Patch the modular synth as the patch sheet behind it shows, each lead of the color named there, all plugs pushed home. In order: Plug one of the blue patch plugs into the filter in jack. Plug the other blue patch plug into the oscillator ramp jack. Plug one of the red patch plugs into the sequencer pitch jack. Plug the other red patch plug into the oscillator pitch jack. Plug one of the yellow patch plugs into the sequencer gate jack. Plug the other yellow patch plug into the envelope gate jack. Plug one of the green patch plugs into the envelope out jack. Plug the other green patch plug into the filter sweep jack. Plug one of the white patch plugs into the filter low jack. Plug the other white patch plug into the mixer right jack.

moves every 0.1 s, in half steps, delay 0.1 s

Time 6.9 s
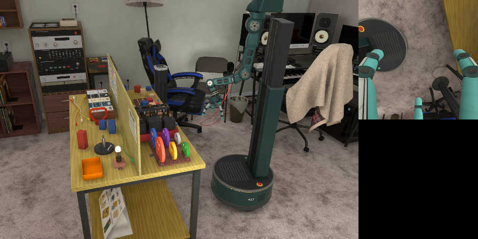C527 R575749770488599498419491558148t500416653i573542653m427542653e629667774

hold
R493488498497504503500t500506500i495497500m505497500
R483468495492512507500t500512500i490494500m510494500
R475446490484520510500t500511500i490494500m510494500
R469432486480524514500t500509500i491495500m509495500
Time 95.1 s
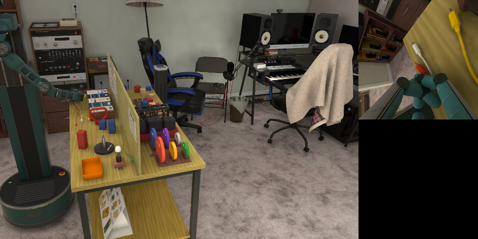C527 R293739807456566561539575447017t500529603i487492626m494503647e277683730

Rt500500503i494496489
R500498500498498501500t500500503i494496489
R500490500492496495500i494496489
R502478499485494488500t500499500i493496488
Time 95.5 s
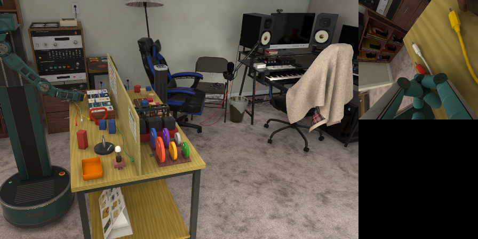C527 R293739807456566561539575447017t500530603i487493624m494503647e277683731

R503474497479492484500
R504474494479490484500i493496488
R509478490483490487500t500499502i493496488
R514482486486492490500
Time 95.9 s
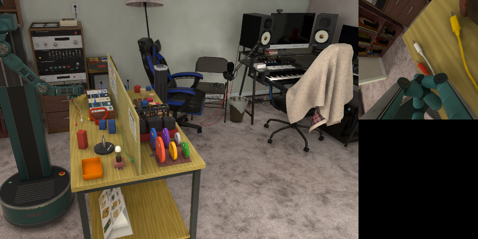C527 R294735806460577550549564440017t500529601i487492622m494503647e274685730

R511488490492496495500t500500503i493496488
R504496494t500500504
Rt500500504i494496488
Rt500500505
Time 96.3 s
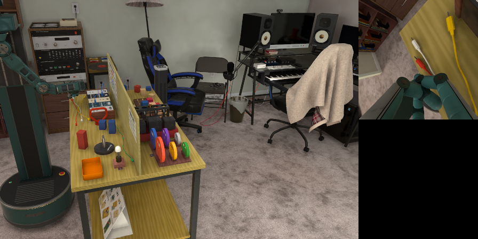C527 R296733804462582543553557438018t500530602i487492621m494503647e274684731

Rt500499504i501501506m494504505
Rt500498502i506503509m488507505
Rt500498501i509505511
Ri510506511m492505502
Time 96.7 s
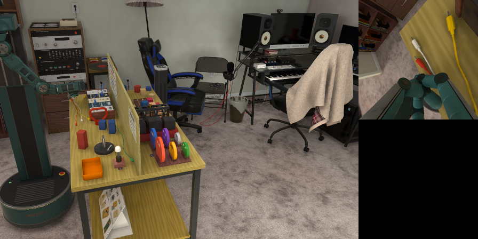C527 R296733804462582543553557438020t500530603i489494627m489506651e274684730

Ri511506510
Ri512507509m498501500
Rt500500501i512507509
Ri512507508
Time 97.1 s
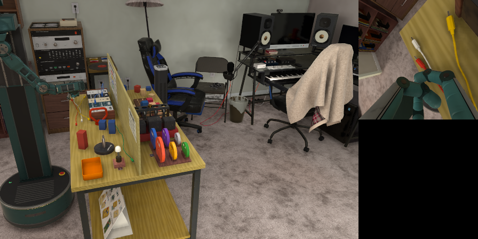C527 R296733804462582543553557438018t500529603i502501640m482511653e274684730

Rt500501502i509505506
Rt500501502i507504505
Ri505503504
Rt500499498i504502504
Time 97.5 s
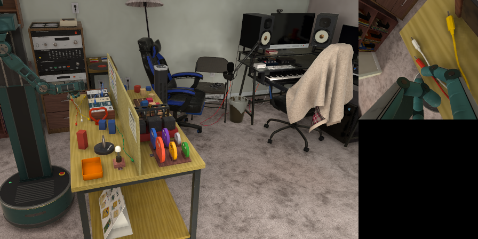C527 R296733804462582543553557438028t500529605i514508648m481511652e274684730

Ri503502502
R499500503500502500500i502501501
R489502517500510500500
R476506534500520500500
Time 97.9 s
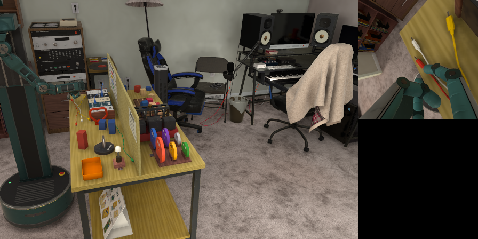C527 R296733805462582543553557437031t500528603i518511652m481511652e274684730

R470510541500528500500t500500501
R471512538500532500500t500501501
R475516530502534499500t500501502
R480518527501532497500t500501502
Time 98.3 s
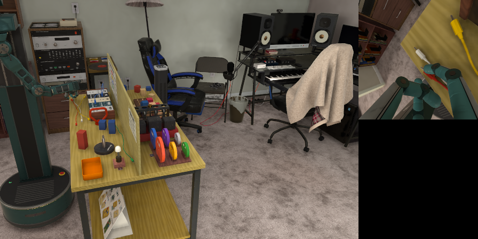C527 R290735813472582550539557428031t500529604i519511652m481511652e266689729

R489520517502520499500
R499516509500508500500t500500501
R511512502500502500500
R520504501i500500501
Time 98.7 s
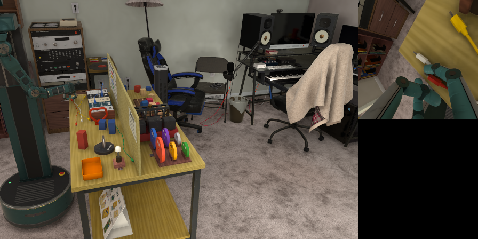C527 R289738816478582553531557424032t500530606i518511652m481511652e260691726

R521502492i501501502
R520502486i503502503m502499499
R518502480m507496498
R518504479i504502501m511494496
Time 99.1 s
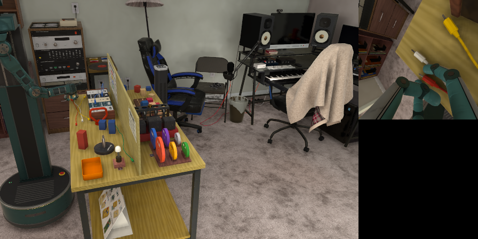C527 R291738814478582553530558424035t500529606i518510653m477514654e261691727

R514506476i505503500m514492494
R514508476i506503500m514492494
R513508483i506504500
Ri507504501
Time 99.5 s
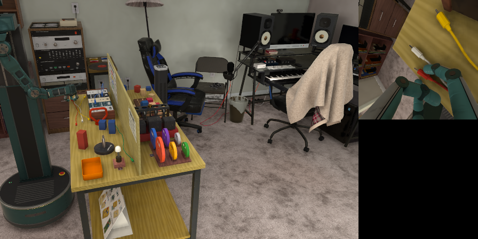C527 R292739810477581553530558424034t500529606i518511651m479512654e261692724

hold
hold
hold
hold
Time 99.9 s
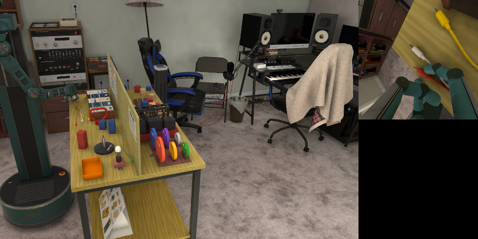C527 R292739810477581553530558424034t500529606i519511651m480512653e261692724

R509498497
R508494497
R508494499
Ri495497501
R509502501i494496501m512493494
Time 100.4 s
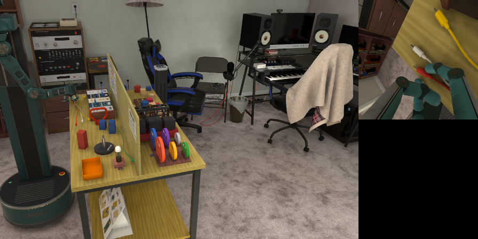C527 R292738809478582553530557424035t500529606i522513651m480512653e260692723

R509506501i494496501m513493494
R509506501i494497501
Ri498499501
Ri502501501
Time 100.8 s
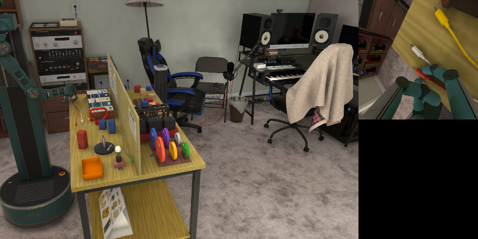C527 R292739809478582553530558424029t500529606i515509653m481511653e260692723

hold
hold
hold
R510498503
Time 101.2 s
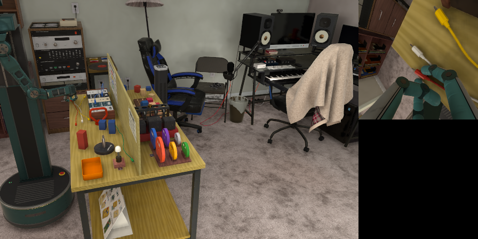C527 R292739809477582553530558424028t500529606i514508652m481511653e260692723

R510494503
R510492503
Ri505503500
Ri506504499m513493494
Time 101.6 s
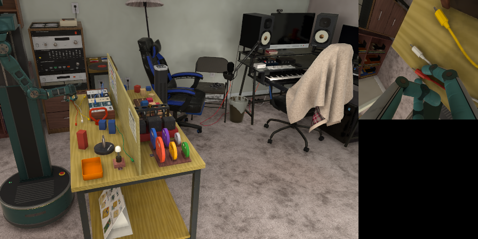C527 R292739809478582553530557424030t500529606i515509653m480511653e260692723

hold
Ri502501500
Ri498499501m504498499
Ri496498501m506497498
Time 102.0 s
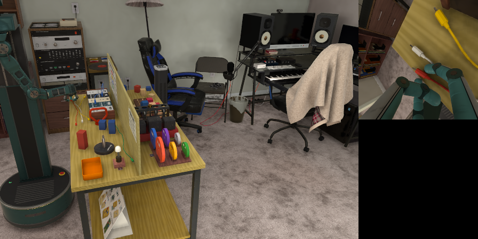C527 R292738809478582553530557424034t500529606i520512652m481511653e260692723

Ri495497500m508495496
Ri498499499m512493494
Rm514492494
R507498502m514492493
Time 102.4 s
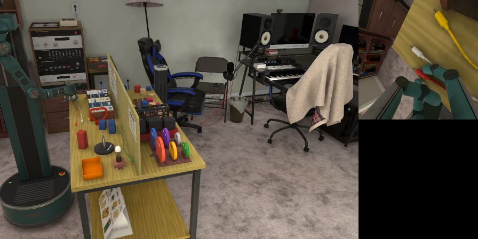C527 R292738809478582553530557424031t500529606i516509652m480512654e260692723

Rm514492493
Rm514492493
hold
hold
Rm514492493
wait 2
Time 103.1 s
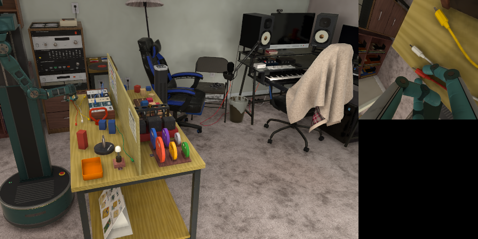C527 R292738809478582553530557424031t500529606i517510652m481511653e260692723

R505492502i500500501
R503490501
R500490500m507496496
R497494499m494503503
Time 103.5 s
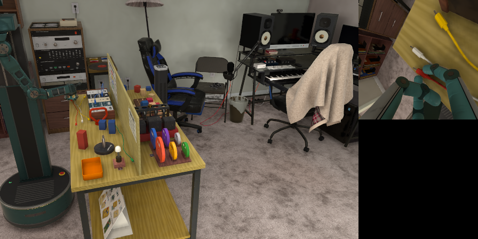C527 R293737809479582553530557424022t500529606i517510653m492505648e260692723

R500496500m491505505
R504498501m492505504
R505500502t500500498
R503504501t500499497
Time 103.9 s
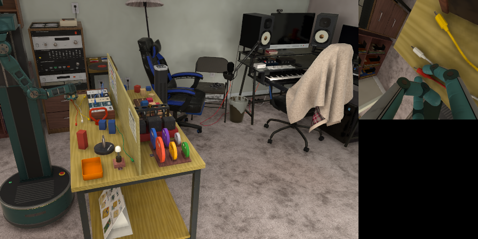C527 R293737809479582553531557424027t500529606i517510653m486508652e260692723

R501508502
R500510500
R500510500
R500510500t500500501
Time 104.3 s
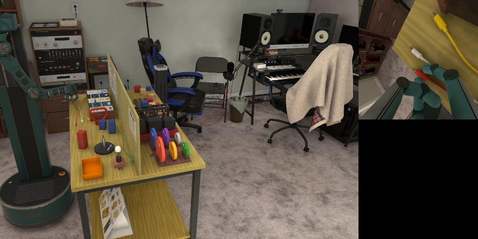C527 R293738810479582553531557424028t500528603i517510653m484509652e260692724

Rt500501501
Rt500501502i501501500
Rt500501502i503502500m499501501
Ri504502500m498501501
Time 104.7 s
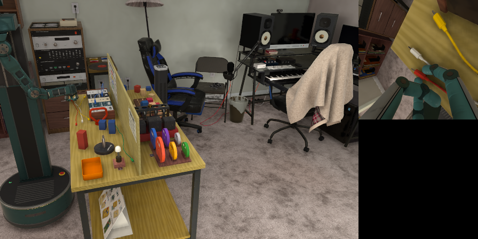C527 R293739810479582553531557424028t500529605i516509652m484509652e261692724

Ri505503501m497502502
Rm496502502
Ri504502502m495503502
Ri503502503
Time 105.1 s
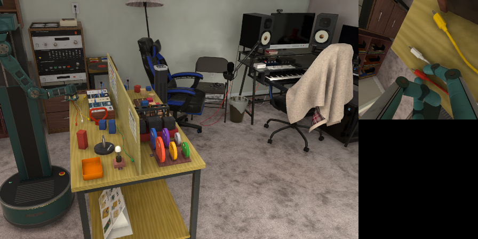C527 R293739810479582553531557424030t500530606i518510652m484509652e261692724

hold
hold
Ri499499499m501499499
Ri493496499m507496499
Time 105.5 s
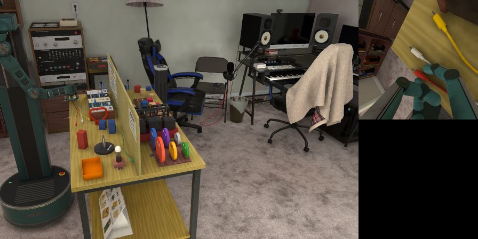C527 R293738810479582553531557424031t500530606i518510653m482510653e261692724

Ri487493494m512493495
Ri491494496m509494496
Ri492496496m507496496
hold
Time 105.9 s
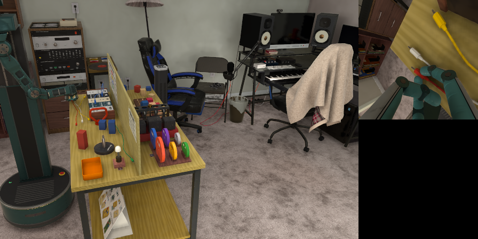C527 R293739810479582553531557424022t500530606i512507651m488507651e261692724

Ri493497497m506497497
hold
hold
hold
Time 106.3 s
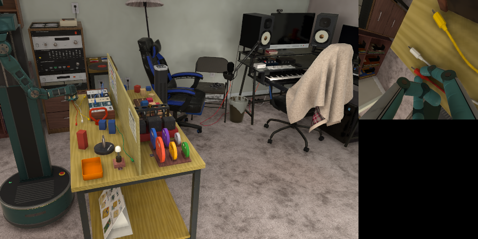C527 R293739810479582553531557424021t500530606i512507651m488507651e261692724

hold
Rt500499497i494496500m507496500
Rt500499498i487492492m513492492
hold
Ri486492490
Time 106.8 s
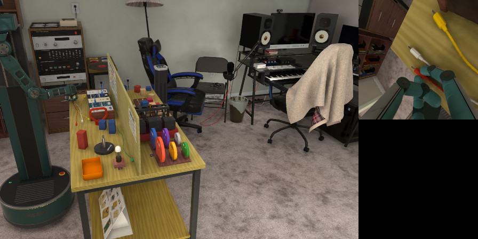C527 R293739809479582553531557424020t500529604i511507653m489507652e261692724

Rt500500501i487493491
hold
Rt500501502
hold
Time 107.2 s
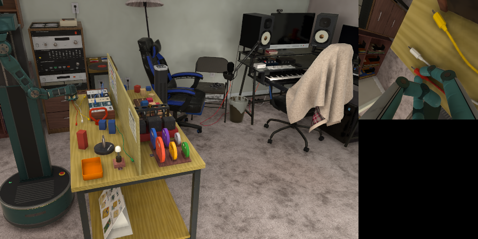C527 R293739810479582553531557424020t500529605i511506651m489506651e261692724

hold
hold
R500476500
R505454496502498499500
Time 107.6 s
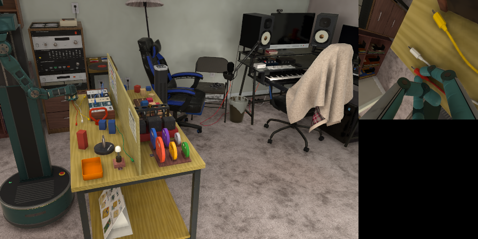C527 R293739810479582553531557424021t500530606i511506651m489506651e261692724

R527448486504488492500
R553456476505476485500
R579460467505472479500
R592462460503474478500
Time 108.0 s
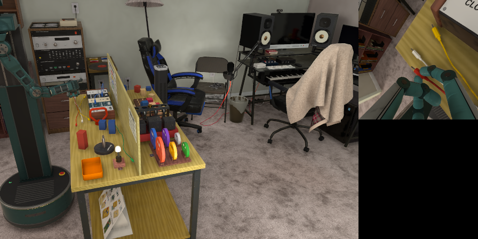C527 R300729806479582553543557430021t500530606i511506651m489506651e265690724

R589464459499478473500
R577468466495480468500
R551478477491484463500
R529484487490490461500
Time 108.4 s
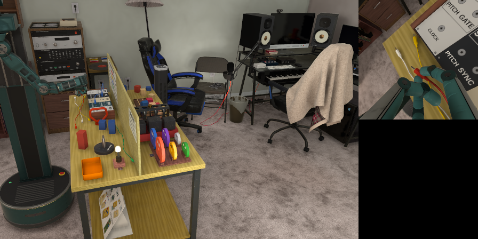C527 R318722798488586550564545437020t500530606i511506651m489506651e277684727

R511492496490494461500
R504494499488496462500
R502494499488496462500
R508490499488496462500
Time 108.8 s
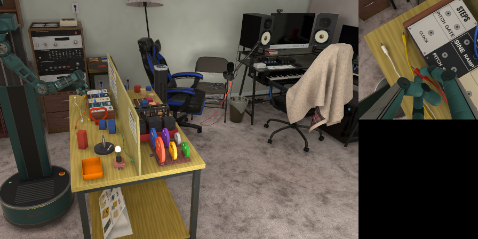C527 R321721797511590543576521438021t500530606i511506651m489506651e274685727

R521486492488496462500
R534482488489496464500
R541480483491494465500
R541480483493494469500
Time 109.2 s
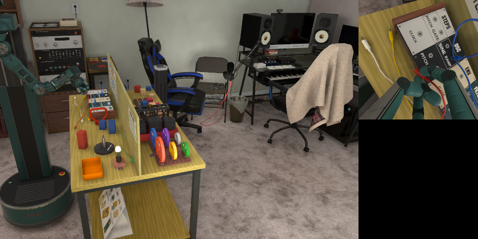C527 R327718795533587536580495440020t500530606i511506651m489506651e270687727

R527488488492496473500
R513494495494496479500
hold
R500498500499500496500
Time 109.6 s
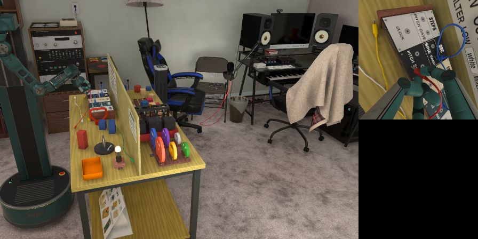C527 R332715793547581534579478443021t500530606i511506651m489506651e269688727

hold
hold
B499500500
B492500500
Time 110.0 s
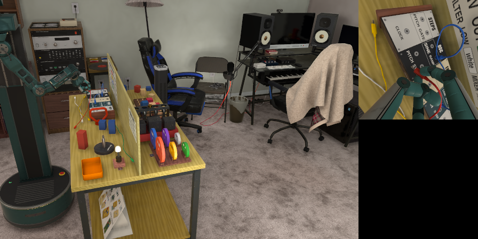C527 R332715793547581534579478443021t500530606i511506651m489506651e269688727

B478500500
B462500501
B449500502
B442500502
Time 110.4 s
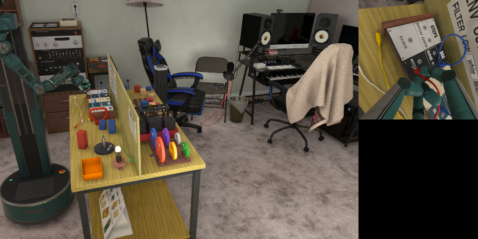C527 R329715802547581534579478443020t500530606i511506651m489506651e266688735

B440500502
B444500501
B453500501
B466500500
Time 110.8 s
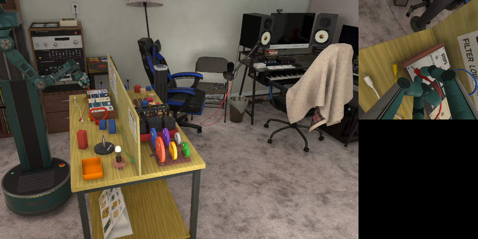C527 R321715826547581533579477443021t500530606i511506651m489506651e259688757

B482500500
hold
hold
hold
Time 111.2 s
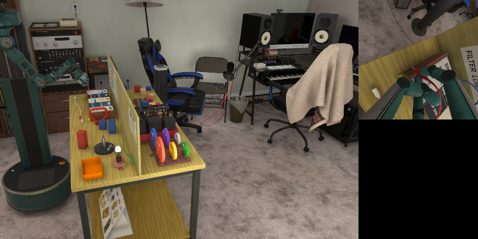C527 R319715833547581534579477443020t500530606i511506651m489506651e256688767

hold
hold
hold
hold
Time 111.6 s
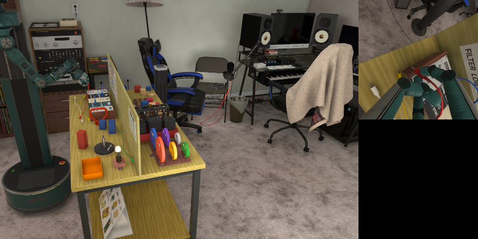C527 R319715832547581534579478443021t500530606i511506651m489506651e256688766

hold
R519498493495494493500
R537498491488488485500
R546498492484484478500
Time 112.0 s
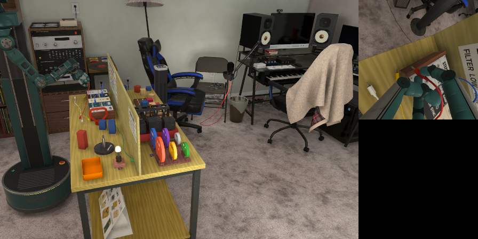C527 R322715831549581533580474446021t500530606i511506651m489506651e257688766

R545500494481480477500
R535500496478478476500
R525500497478478474500
R519500499478480474500
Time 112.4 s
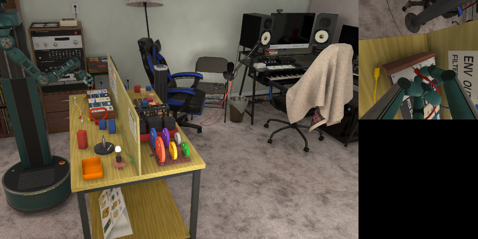C527 R330715830557576530580454462020t500530606i511506651m489506651e261685769

R518500502478480474500
R523502500479480471500
R531504497479480471500
R539506496479482471500
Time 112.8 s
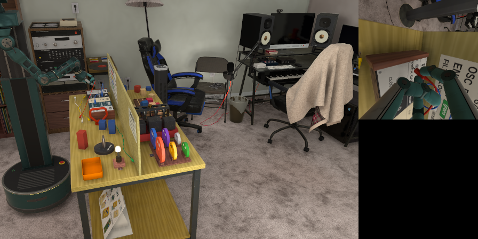C527 R335715830567568528574435482021t500530606i511506651m489506651e260684771

R544506497481482471500
R537512497482482475500
R529514498484482478500
R519516499485484482500
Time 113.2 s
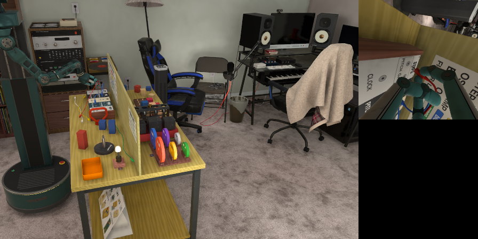C527 R343717829576559529561421501020t500530606i511506651m489506651e260684772

R510514498488488485500
R504510499493494492500
hold
hold
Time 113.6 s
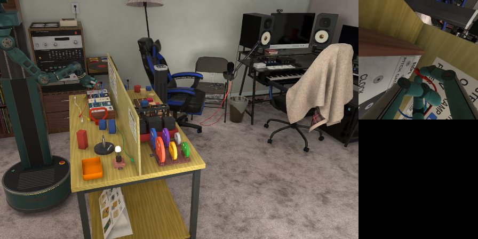C527 R346719829578554531554416511021t500530606i511506651m489506651e260684772

hold
hold
R498506501498500501500
R497512503
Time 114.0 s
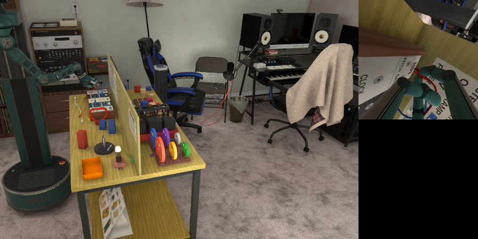C527 R345719829578554531554416511021t500530606i511506651m489506651e260684772

R497514503498500501500
R498514501
R500514500
R499514498
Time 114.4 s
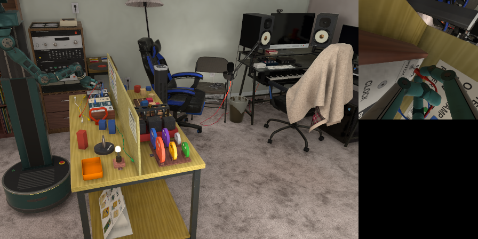C527 R345722830578555530554417512020t500530606i511506651m489506651e259684772

hold
hold
hold
hold
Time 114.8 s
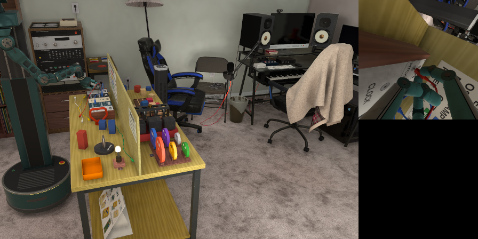C527 R345723830578555530554417512021t500530606i511506651m489506651e259684772

Rt500499499i506504499m494504499
Rt500499500
Ri506504499m494504499
Ri507504501m494504501
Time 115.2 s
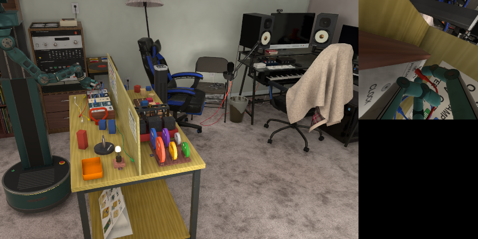C527 R345724830578555530554417512027t500529606i515509649m484509649e259684772

Rt500500497i502501502m498501502
hold
Ri498499502m502499502
hold
hold
